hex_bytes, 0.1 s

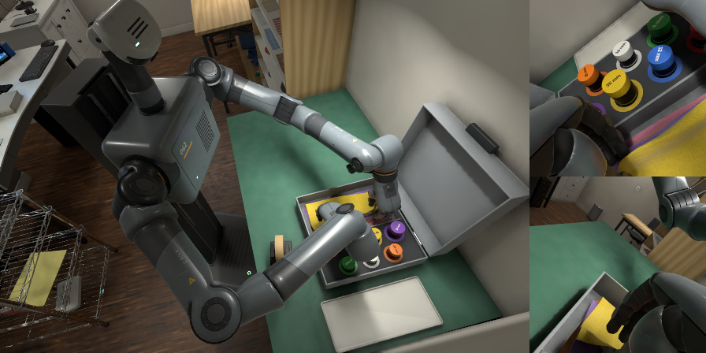R 88 782 372, -6 97 21, -27 -22 94, 16, tips 17 31 123, 25 63 124, 6 63 125, -13 40 65. L 248 782 411, -6 97 22, -28 -23 93, 17, tips 17 -30 123, 25 -63 124, 6 -63 125, -13 -40 66. Base. Camera 1599, -11 80 59, 99 13 0

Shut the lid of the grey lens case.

8048017E9800800800BF98008008008008008008008008008008008008088057EB812815804BE3800800800800800800800800800800800800800800800
